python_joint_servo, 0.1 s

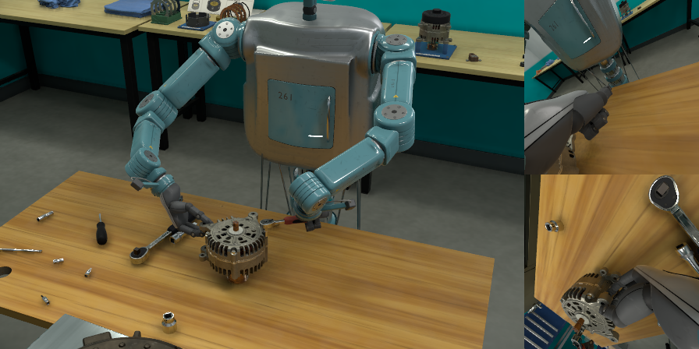R joints 52 34 -51 74 -79 61 -69, 563 -92 130, 13 99 1, 0 1 -100, 7, tips 19 37 123, 22 66 126, 4 53 121. L joints 84 17 -92 49 111 -99 -114, 494 166 99, -4 15 -99, 86 51 4, 0, tips 54 -100 78, 24 -43 56, 5 -40 54. Torso joints 287. Base. Camera 1671 512 958, -81 -33 -48, -37 93 -1
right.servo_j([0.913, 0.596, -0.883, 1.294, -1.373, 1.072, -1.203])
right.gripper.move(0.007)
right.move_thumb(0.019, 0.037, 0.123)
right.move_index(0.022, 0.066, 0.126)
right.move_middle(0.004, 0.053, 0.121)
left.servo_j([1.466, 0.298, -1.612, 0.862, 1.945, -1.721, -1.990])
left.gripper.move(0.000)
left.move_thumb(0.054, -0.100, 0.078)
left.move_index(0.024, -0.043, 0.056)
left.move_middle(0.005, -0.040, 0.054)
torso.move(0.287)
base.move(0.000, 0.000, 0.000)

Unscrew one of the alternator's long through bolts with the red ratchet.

right.servo_j([0.911, 0.591, -0.883, 1.280, -1.371, 1.075, -1.213])
right.gripper.move(0.000)
right.move_thumb(0.023, 0.067, 0.108)
right.move_index(0.020, 0.046, 0.119)
right.move_middle(0.004, 0.053, 0.122)
left.servo_j([1.428, 0.436, -1.563, 1.160, 1.973, -1.528, -1.574])
left.move_index(0.023, -0.048, 0.055)
left.move_middle(0.005, -0.046, 0.052)
